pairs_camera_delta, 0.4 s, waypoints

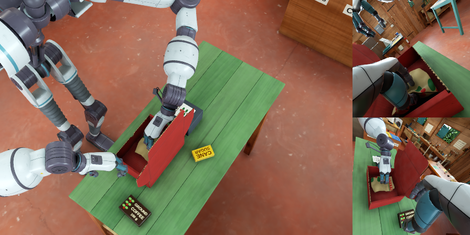R -254 200 1394, 0 49 87, 99 -14 8, 66, tips 21 15 153, 30 101 155, 6 101 155. L -93 110 1688, 1 63 78, 59 -63 50, 24, tips 22 -36 153, 30 -80 154, 6 -80 155. Base. Camera 1565, 0 -49 -87

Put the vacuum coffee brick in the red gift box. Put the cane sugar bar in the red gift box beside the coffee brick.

R: grip=+11 thumb thumb_x=+0 thumb_y=-7 thumb_z=+0 index index_x=+0 index_y=+7 index_z=+0 middle middle_x=+0 middle_y=+7 middle_z=+0 | L: position x=-2 y=-13 z=-28 grip=+12 thumb thumb_x=+0 thumb_y=+7 thumb_z=+0 index index_x=+0 index_y=-7 index_z=+0 middle middle_x=+0 middle_y=-7 middle_z=-1 | base forward=+0 left=+0 turn_left=+0.0
